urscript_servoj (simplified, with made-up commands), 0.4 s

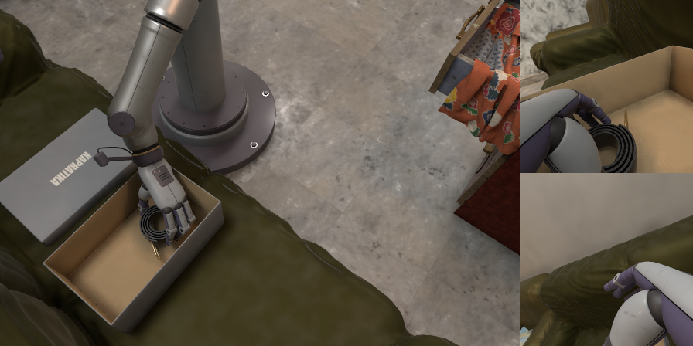R joints -16 23 130 28 -40 42, 555 -144 554, 61 66 -45, 70 -71 -10, 106, tips 16 -12 136, 28 115 137, 5 116 138, -18 116 134. L joints -22 116 23 94 -42 -46, 635 -88 41, 30 -24 -92, -73 -69 -6, 80, tips 16 -2 137, 27 -98 138, 5 -99 138, -16 -95 134. Camera 1006 91 907, -48 6 -87, 10 99 1
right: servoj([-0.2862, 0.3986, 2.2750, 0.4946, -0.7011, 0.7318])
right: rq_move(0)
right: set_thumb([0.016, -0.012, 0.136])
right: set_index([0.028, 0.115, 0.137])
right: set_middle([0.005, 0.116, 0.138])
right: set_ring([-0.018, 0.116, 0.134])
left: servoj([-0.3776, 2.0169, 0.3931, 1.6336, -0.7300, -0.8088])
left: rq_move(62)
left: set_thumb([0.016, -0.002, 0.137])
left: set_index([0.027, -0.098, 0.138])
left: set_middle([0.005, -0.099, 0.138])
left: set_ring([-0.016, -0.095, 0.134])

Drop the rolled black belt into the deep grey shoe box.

left: servoj([-0.3778, 2.0125, 0.3994, 1.6327, -0.7304, -0.8068])
left: rq_move(64)
left: set_index([0.027, -0.099, 0.138])
left: set_middle([0.005, -0.100, 0.138])
left: set_ring([-0.016, -0.096, 0.134])
